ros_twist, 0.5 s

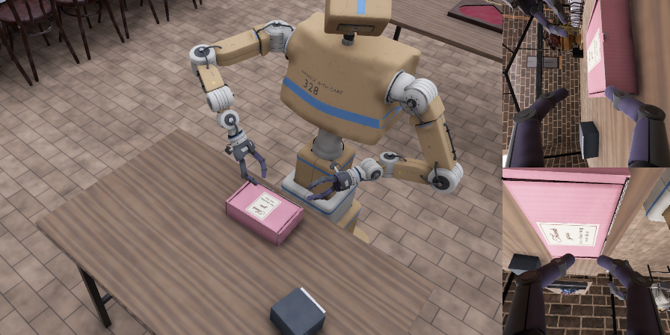R 394 -52 149, -1 61 -79, -100 -3 -1, 29, tips 0 -24 146, 0 22 147. L 302 112 114, 85 -50 -18, -21 -1 -98, 49, tips 0 33 146, 0 -33 147. Base. Camera 1274 591 1282, -56 -43 -71, -64 77 3

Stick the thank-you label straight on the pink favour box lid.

right_twist: {linear: {x: 0.012, y: -0.096, z: 0.075}, angular: {x: 0.00, y: 0.00, z: 0.00}}
right_gripper: {position: 0.050}
right_thumb: {thumb_x: 0.000, thumb_y: -0.018, thumb_z: 0.000}
right_index: {index_x: 0.000, index_y: 0.020, index_z: 0.000}
left_twist: {linear: {x: -0.001, y: -0.002, z: 0.000}, angular: {x: 0.00, y: 0.00, z: 0.00}}
left_gripper: {position: 0.049}
left_thumb: {thumb_x: 0.000, thumb_y: 0.000, thumb_z: 0.000}
left_index: {index_x: 0.000, index_y: 0.000, index_z: 0.000}
cmd_vel: {linear: {x: 0.000, y: 0.000}, angular: {z: 0.000}}
